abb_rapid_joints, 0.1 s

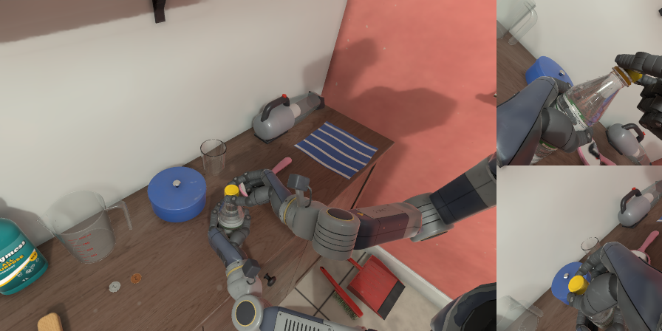R joints 3 18 -68 101 -48 -80 142, 483 55 213, 73 54 -42, 59 -81 0, 14, tips 14 26 124, 15 64 126, 7 45 62, -10 43 56, -22 41 51. L joints 80 -29 -52 80 89 -52 -36, 492 29 109, 45 -89 0, -89 -45 -2, 34, tips 18 -25 123, 21 -84 126, 4 -64 127, -12 -72 122, -28 -91 109. Torso joints 647. Camera 192 341 696, 47 -53 -70, -70 -71 7
T_ROB_R: MoveAbsJ [3.3,18.1,-68.3,101.2,-48.3,-80.3,142.3], vmax, fine, tool0;
T_ROB_R: g_MoveTo 13.9;
T_ROB_R: Set_thumb [14.4,25.7,124.2];
T_ROB_R: Set_index [15.3,64.2,125.6];
T_ROB_R: Set_middle [6.8,45.1,62.4];
T_ROB_R: Set_ring [-10.5,42.9,56.1];
T_ROB_R: Set_little [-22.1,41.5,50.7];
T_ROB_L: MoveAbsJ [80.0,-28.7,-52.3,80.0,88.9,-51.6,-35.8], vmax, fine, tool0;
T_ROB_L: g_MoveTo 34.4;
T_ROB_L: Set_thumb [18.0,-24.5,122.8];
T_ROB_L: Set_index [21.0,-84.2,126.5];
T_ROB_L: Set_middle [4.0,-63.7,126.8];
T_ROB_L: Set_ring [-12.1,-71.7,121.7];
T_ROB_L: Set_little [-27.6,-90.8,108.7];
Set_torso [646.6];

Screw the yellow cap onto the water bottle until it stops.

T_ROB_R: MoveAbsJ [1.6,19.0,-67.7,100.4,-48.4,-82.3,143.4], vmax, fine, tool0;
T_ROB_R: g_MoveTo 0.5;
T_ROB_R: Set_thumb [16.3,42.3,120.4];
T_ROB_R: Set_index [18.1,46.0,119.4];
T_ROB_R: Set_middle [6.7,45.2,62.4];
T_ROB_R: Set_ring [-10.2,42.8,55.8];
T_ROB_R: Set_little [-21.4,41.1,51.1];
T_ROB_L: MoveAbsJ [79.8,-29.5,-51.7,80.4,88.5,-50.7,-35.1], vmax, fine, tool0;
T_ROB_L: g_MoveTo 19.7;
T_ROB_L: Set_thumb [18.4,-40.0,119.3];
T_ROB_L: Set_index [20.9,-84.3,126.5];
T_ROB_L: Set_middle [4.2,-52.6,122.8];
T_ROB_L: Set_ring [-12.1,-70.0,121.5];
T_ROB_L: Set_little [-27.7,-88.5,109.8];
